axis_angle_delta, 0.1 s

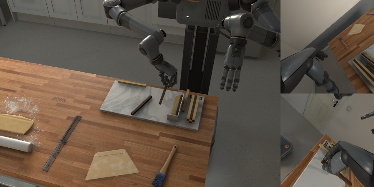R 517 -101 1009, 7 -6 -100, -1 100 -6, 6, tips 17 34 123, 24 57 125, 6 57 125, -13 42 59. L 604 155 1171, 0 0 -100, -100 0 0, 96, tips 17 13 122, 29 -106 123, 6 -107 125, -18 -107 121. Base. Camera 1592 80 1979, -69 -20 -69, -27 96 -2

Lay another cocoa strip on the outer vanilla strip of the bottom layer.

right position: -1.5 3.4 -0.2; rotation: 0.00 0.02 1.00 0.5; gripper: 0.0; thumb: 0.1 0.5 -0.1; index: 0.0 -0.2 -0.1; middle: 0.0 -0.3 -0.1; ring: 0.0 0.0 0.0
left position: 0.0 0.0 -0.1
